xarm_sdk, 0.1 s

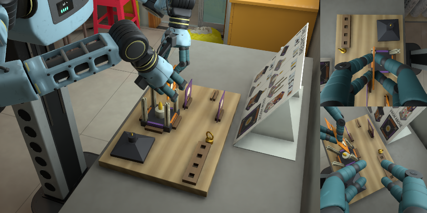R 486 -150 283, 23 50 -83, 91 -42 0, 25, tips 19 -20 131, 19 21 131, -19 23 131, -19 -23 131. L 432 4 227, 0 -43 -90, -100 1 0, 0, tips 19 7 130, 19 -6 131, -19 -7 130, -19 7 130. Base. Camera 736 -826 798, -30 72 -62, 93 36 -3
right.set_servo_cartesian([485.9, -150.0, 282.9, -179.8, -33.5, 64.9])
right.set_gripper_position(190)
right.move_thumb(18.6, -20.3, 131.2)
right.move_index(18.6, 20.9, 131.2)
right.move_middle(-18.6, 22.6, 131.2)
right.move_ring(-18.6, -22.5, 131.3)
left.set_servo_cartesian([432.3, 4.0, 227.0, 179.9, -25.5, -90.3])
left.set_gripper_position(0)
left.move_thumb(18.6, 6.8, 130.0)
left.move_index(18.6, -6.2, 130.6)
left.move_middle(-18.6, -6.5, 130.1)
left.move_ring(-18.6, 6.6, 130.1)
base.move(0.0, 0.0, 0.0)

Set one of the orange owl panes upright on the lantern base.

right.set_servo_cartesian([485.8, -150.1, 283.0, -179.8, -33.4, 65.0])
right.move_thumb(18.6, -20.4, 131.2)
right.move_index(18.6, 20.5, 131.5)
right.move_middle(-18.6, 23.1, 131.0)
right.move_ring(-18.6, -22.5, 131.4)
left.set_servo_cartesian([432.0, 3.1, 223.5, 179.8, -25.4, -89.8])
left.move_thumb(18.6, -8.1, 121.8)
left.move_index(18.6, 18.1, 115.8)
left.move_middle(-18.6, 15.7, 116.7)
left.move_ring(-18.6, -14.9, 117.6)
base.move(0.1, -0.1, 0.0)
